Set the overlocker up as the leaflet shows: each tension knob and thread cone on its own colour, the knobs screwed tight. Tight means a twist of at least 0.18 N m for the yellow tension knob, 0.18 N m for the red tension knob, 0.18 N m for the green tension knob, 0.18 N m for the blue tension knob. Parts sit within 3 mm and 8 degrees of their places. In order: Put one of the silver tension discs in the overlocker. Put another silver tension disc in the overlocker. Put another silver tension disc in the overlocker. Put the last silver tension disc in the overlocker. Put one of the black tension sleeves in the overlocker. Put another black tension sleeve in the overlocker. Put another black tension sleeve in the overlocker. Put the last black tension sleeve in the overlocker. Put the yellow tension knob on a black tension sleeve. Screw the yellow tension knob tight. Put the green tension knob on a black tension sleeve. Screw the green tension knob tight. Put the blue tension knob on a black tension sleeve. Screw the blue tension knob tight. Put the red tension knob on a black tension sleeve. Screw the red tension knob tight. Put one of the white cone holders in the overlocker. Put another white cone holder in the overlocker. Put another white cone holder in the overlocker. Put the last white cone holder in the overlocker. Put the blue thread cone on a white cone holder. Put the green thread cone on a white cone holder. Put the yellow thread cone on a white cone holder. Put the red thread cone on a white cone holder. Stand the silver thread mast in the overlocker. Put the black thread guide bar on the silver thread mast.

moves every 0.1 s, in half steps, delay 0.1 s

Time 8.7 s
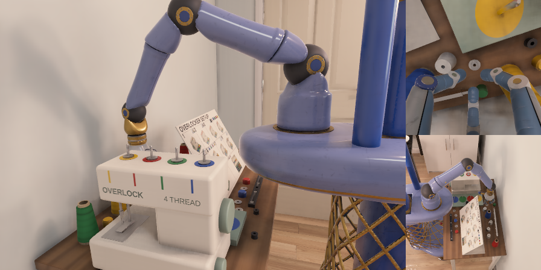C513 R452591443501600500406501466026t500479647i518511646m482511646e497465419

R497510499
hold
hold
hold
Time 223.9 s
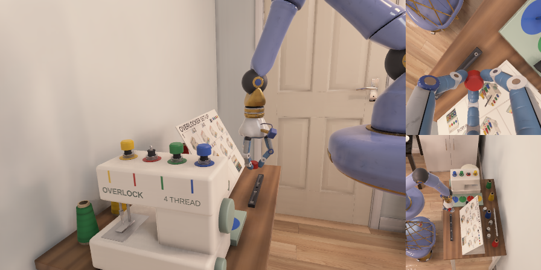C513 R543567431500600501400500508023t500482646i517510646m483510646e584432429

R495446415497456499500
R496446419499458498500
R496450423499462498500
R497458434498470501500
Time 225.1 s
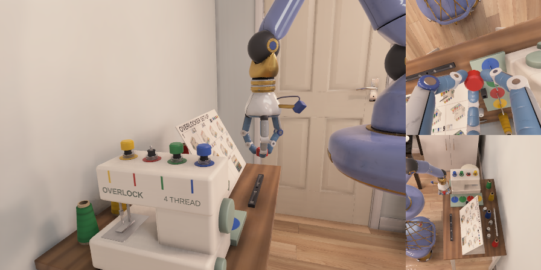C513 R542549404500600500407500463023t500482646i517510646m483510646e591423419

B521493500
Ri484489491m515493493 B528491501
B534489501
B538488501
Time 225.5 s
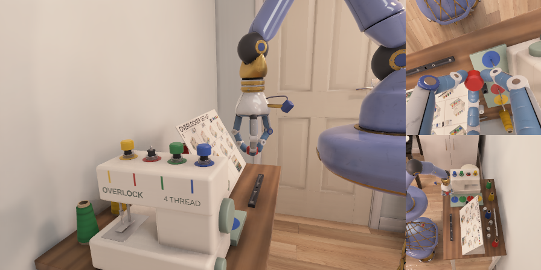C513 R533549410500600500407500463023t500482646i518510646m483510646e581423427

B540487500
B541487500
B540487501
B537488501
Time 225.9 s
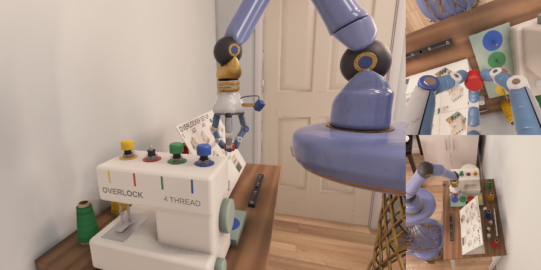C513 R519549421500600500407500463023t500482646i518510646m483510646e567423438

B531490500
B525492500
B517495501
B509497500
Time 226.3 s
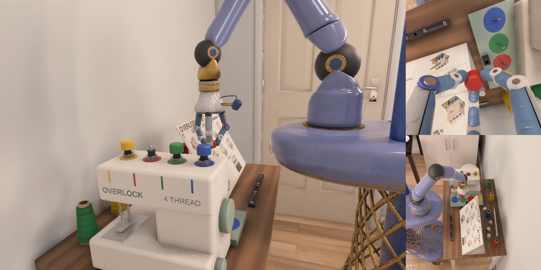C513 R508549429500600500407500463023t500482646i518510646m483510646e557423445

Ri483490491m514491493
hold
hold
hold
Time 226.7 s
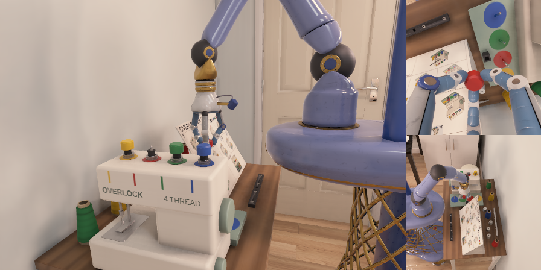C513 R507549430500600500407500463023t500482646i517510646m483510646e557423446

hold
R486488477500492500500
R468476454500484500500
R454468435500472500500
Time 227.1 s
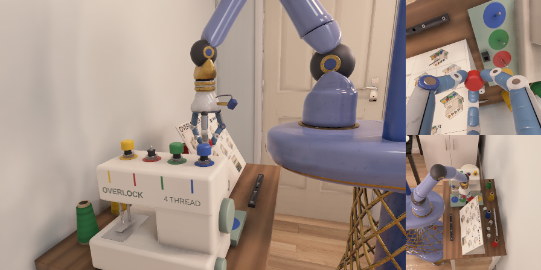C513 R505547427500600500409500459023t500482646i517510646m483510646e556424444

R448462424500462500500
R444458417500456500500
R443460416500454500500
R443460416500454500500
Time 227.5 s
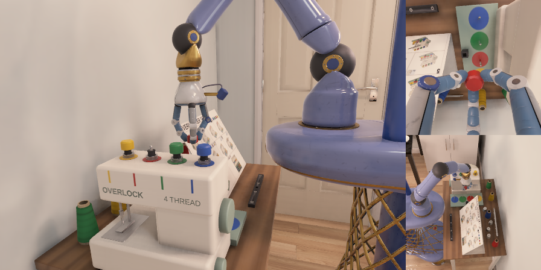C513 R494539410501600500425501434023t500482646i517510646m483510646e549427441

R443462416499454503500
R442466414499454503500
R444474419500458500500
R453490433500466500500
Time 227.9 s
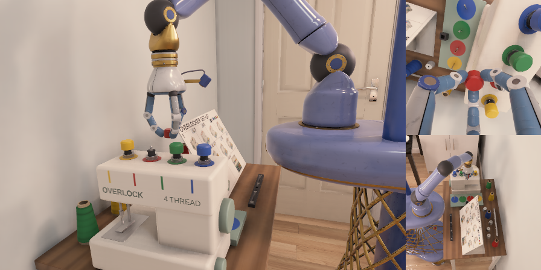C513 R481531392500600500452501413023t500482646i517510646m483510646e539434435

R467508452499476503500
R483508474499488503500
hold
hold
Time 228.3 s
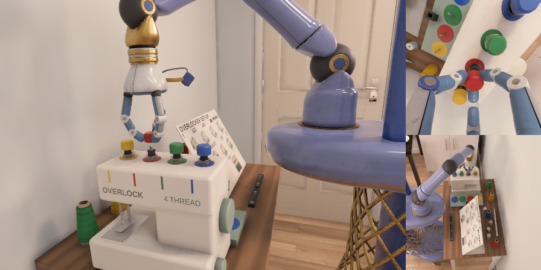C513 R475531383500600500465501406023t500482646i517510646m483510646e534439431

R501500502
hold
R500502500
R500506500
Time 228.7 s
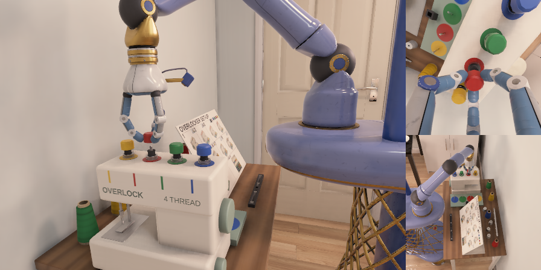C513 R475532383500600500465500406023t500482646i517510646m483510646e534439431

R500508500
R500510500
R500510500
R500510500
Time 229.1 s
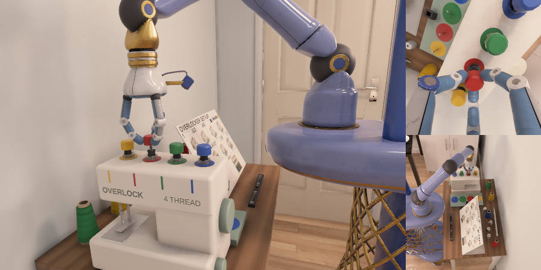C513 R475534383500600500465500406023t500482646i517510646m483510646e533440431

R500510500
R500510500
R500510500e493508504
R500508500
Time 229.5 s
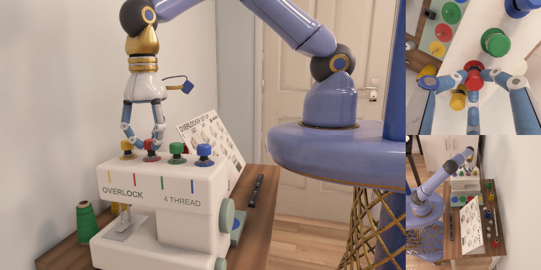C513 R475536383500600500465500406023t500482646i518510646m483510646e532441431

R500508500
Rt501512495m515493493
R500500500
hold
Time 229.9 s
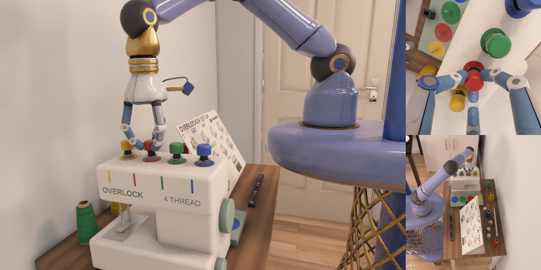C513 R475536383500600500465500406023t500481646i517510646m483510646e532441431

hold
hold
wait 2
R501502502500546500500
R501502502500594500500
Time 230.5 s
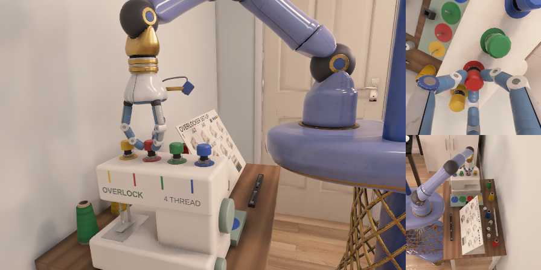C513 R475536383500600500461500408023t500481646i518510646m483510646e532441431

R500500500500612500500
R500502500500614500500
R500502500501612502500
R499500498501610502500
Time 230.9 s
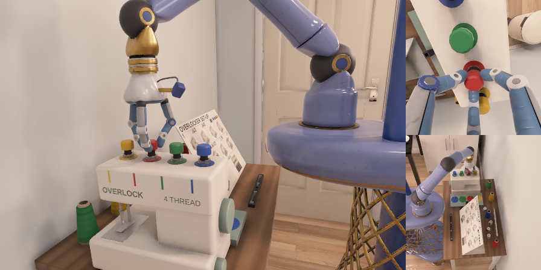C513 R475536383500600500403500477023t500481646i518509646m484510646e535437424

R499502498498610501500
R499502498498612501500t501512495m513491493e510492478
R499500498501612502500
R497500499501612502500
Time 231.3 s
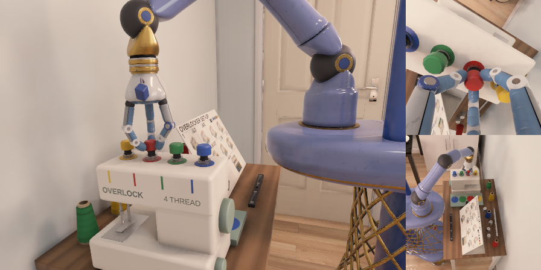C513 R475536382500600500418500557023t500481647i518510646m483510646e538435419

R497502499500612500500t501513494i482491490m514492493
R497502499500610500500
R497500499501610502500
R498500501501604502500e508498480
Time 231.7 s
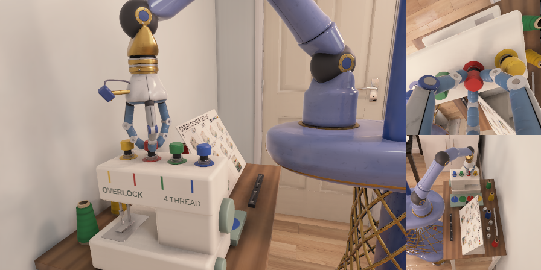C513 R475536382500600500488500599023t500481646i517510646m482510646e540434413

R498500501500564500500
R498500501500524500500
hold
hold
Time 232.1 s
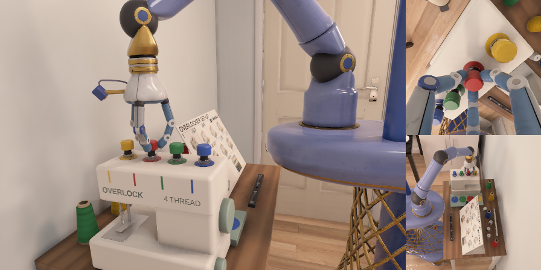C513 R475536382500600500518500598023t500482646i517510646m482510646e541434411

R498500501500494500500t501509496i488492494m512494495
R498500501500490500500t500503499i496497498m504498498
R498502501502488499500t500499500i501500500m499500500
R499502503502478499500t500499500i501500500m499501500
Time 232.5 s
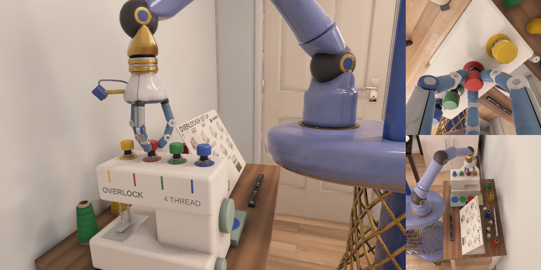C513 R475536382500600500513500599025t500480647i517511646m481510646e540435412

R501502502500442500500t500498500i502501500m499501500
R501500502500404500500t500498500i502501500m499502500
R501500502500390500500t500496500i504502500m497502500
R500500500500386500500t500497499i502501500m498501500
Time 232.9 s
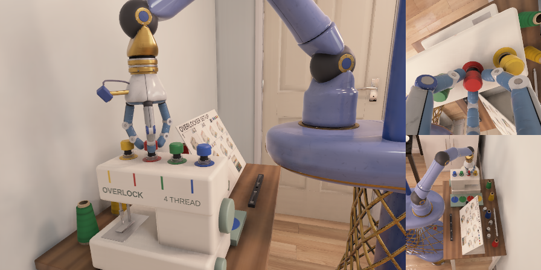C513 R475536382500600500463500593030t500477647i519512646m479511647e540435414

R500500500499386498500t500497499
R500500500499386498500t500499500i501500500m500501500
R500500500500386500500e485508532
R501500502500386500500i501500500
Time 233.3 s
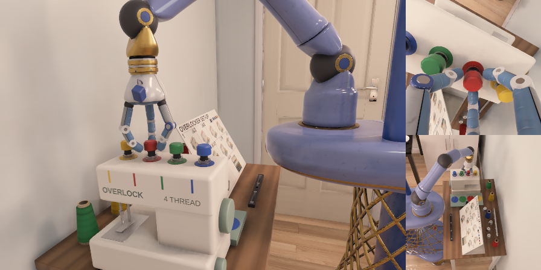C513 R475536382500600500402500522035t500474647i521513646m478513647e536436421

R501500502499386498500
R500498500499386498500
R499498498500386500500
R500500500500386500500
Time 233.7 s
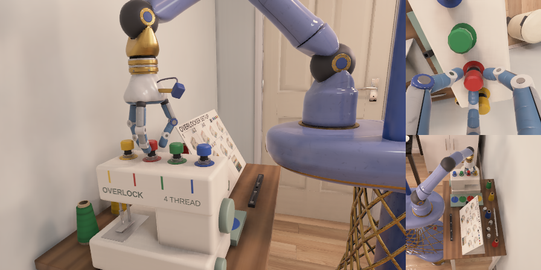C513 R475536382500600500421500439035t500474647i522513646m478513647e534439427

R500500500502388499500
R500500500502388499500e483522531
R500500500499388498500
R499502503499388498500
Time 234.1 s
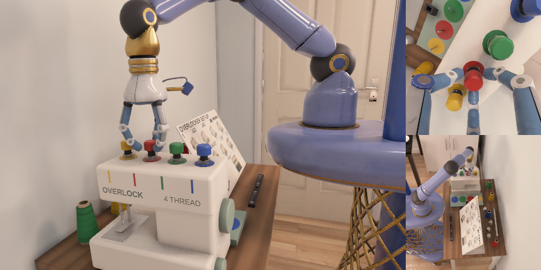C513 R475536382500600500494500400035t500474647i522513646m478513647e531443434

R500502500500388500500
R502500499500386500500
R502500499501386497500
R500500500502386499500
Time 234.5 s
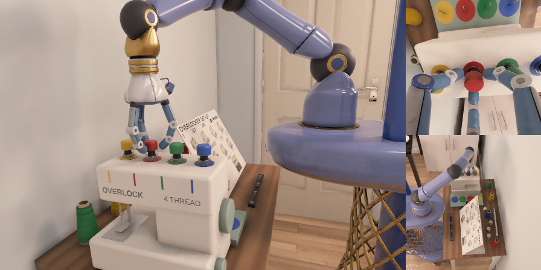C513 R475536383500600500572500431035t500474647i522513646m478513647e528447439

R500500500500386500500
R501500502499388498500e485530526
R500500500499388498500
R500500500500388500500
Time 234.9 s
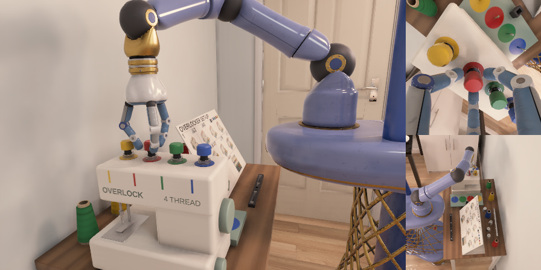C513 R475536383501600500600499510035t500474647i522513646m478513647e525453444

R500500500500386500500
R500500500500394500500e489526516
R500500500500434500500
hold
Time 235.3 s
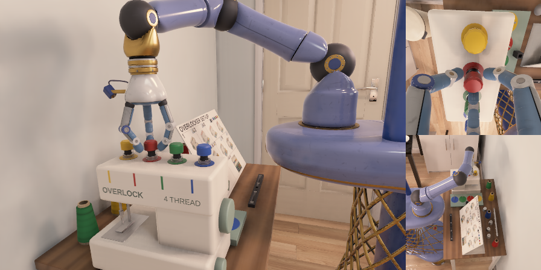C513 R475536382500600500571500571035t500474647i522513646m478513647e523457446

hold
R500500500500500500500
hold
hold
R500498500500504500500t500503500i498499500m502498500
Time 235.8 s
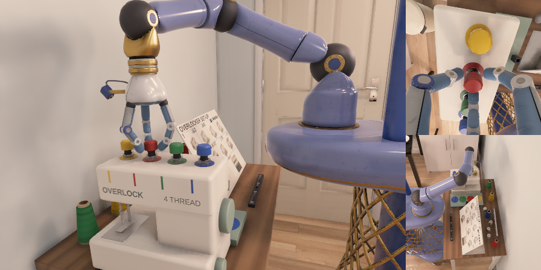C513 R475536382500600500568500574035t500474647i522513646m478513647e523458447

R500498500500508500500t500505500i496497500m504497500
R502500499500510500500t500505500m504497500
R502500499500510500500t500505500i496497500m505498500
R500500500500512500500t500505500i496498500m500500499
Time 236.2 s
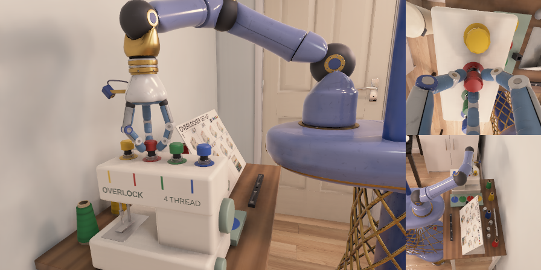C513 R475536382500600500572500569027t500480647i519511647m481511647e523457446

R500500500500520500500t500504498i495498498m505497498
R500500500500556500500t500509496i488494494m512492494
R500500500500594500500t500514493i482490490m519488490e509482489
R500500500501610502500t500514492i481490489m519488489
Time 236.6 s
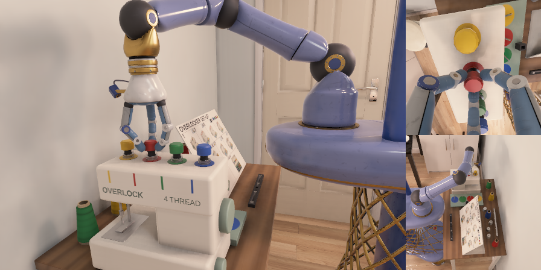C513 R475536382500600500594500534023t500481646i518510646m483511646e524454445

R500500500501614502500t500514493m517487490
R500498500498616501500i482490490
R500498500498616501500e511476484
R500498500500614500500
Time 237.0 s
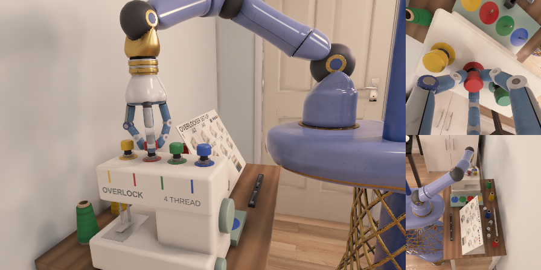C513 R475537382500600500587500450023t500481646i517510646m484511646e527449441

R500498500500614500500
R500498500501614502500
R500498500501616502500
R500498500500614500500e512484477
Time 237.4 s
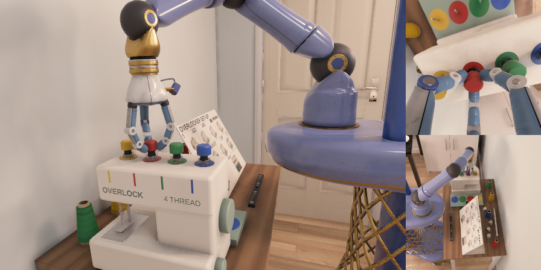C513 R475537382500600500517500401023t500481646i517509646m484511646e530443435

R500498500500614500500
R500498500500614500500
R500498500500614500500
R500498500500614500500i482492490m516487490
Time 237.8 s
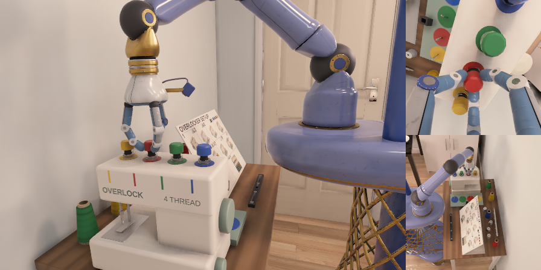C513 R475537382500600500436500423023t500481646i517509646m483511646e533440429

R500498500501614502500
R500498500501614502500
R501498502500614500500
R501498502500614500500e510492480
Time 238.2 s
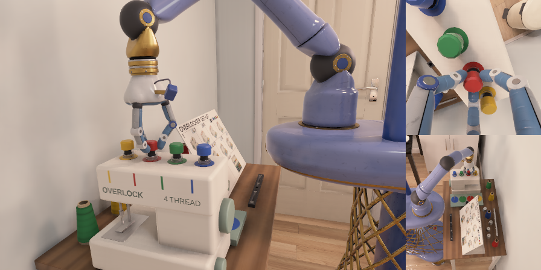C513 R475537382500600500400500499023t500481646i517510646m483510646e536437422

R500498500501614502500
R501498502501614502500
R501498502500614500500
R500498500500614500500
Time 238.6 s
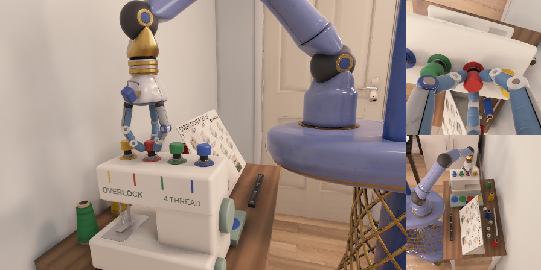C513 R475537382501600500435500576023t500481646i517510646m483510646e538436417

R500498500501614502500
R502498499501614502500
R502498499500606500500
R500498500500566500500i483490491m516486490
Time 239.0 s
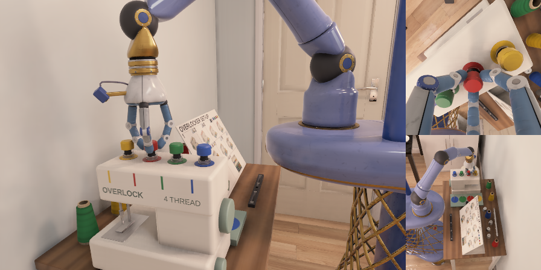C513 R475537382500600500514500599023t500481646i517510646m483510646e541435411

hold
R500498500501504502500
hold
hold
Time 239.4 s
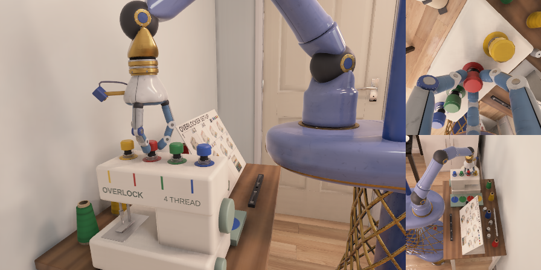C513 R475537382500600500524500597023t500481646i517510646m483510646e541434410

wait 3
R502496499
hold
hold
R502496499500496500500t500508497i491495496m508493496
R500496500500492500500t500499500i499500500m501500500
R500498500500488500500i501500500m499500500
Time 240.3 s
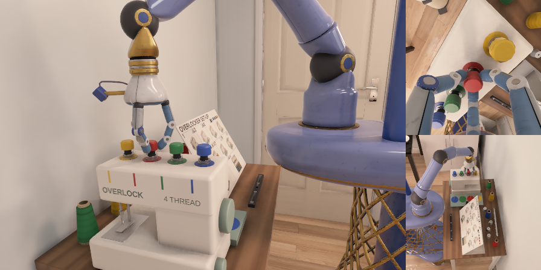C513 R475537382500600500522500598024t500480647i517510646m482510647e541434410

R502498499500480500500t500499500i501500500m499501500
R502498499499444498500t500498499i502500499m499501499e492502520
R500500500499406498500t500497499i502500499m498501499
R499500503500390500500t500497500i503501499m497501500
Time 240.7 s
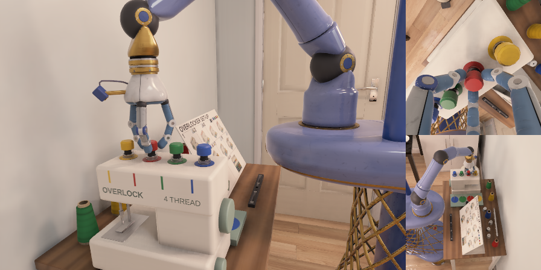C513 R475536382500600500490500600029t500478646i519512646m481511646e540435414

R501500502500384500500i502501500m498501500
R501500502500384500500
R501500502500386500500t500499500m499501500
R500498500500386500500t500499500
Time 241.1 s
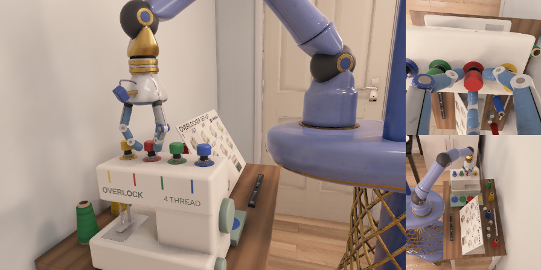C513 R475537382500600500417500557033t500476646i521512646m478512646e538436419

R500498500501386497500t500499500i501501500e485512532
R500500500501386497500
R498500501499386498500
R500500500500384500500
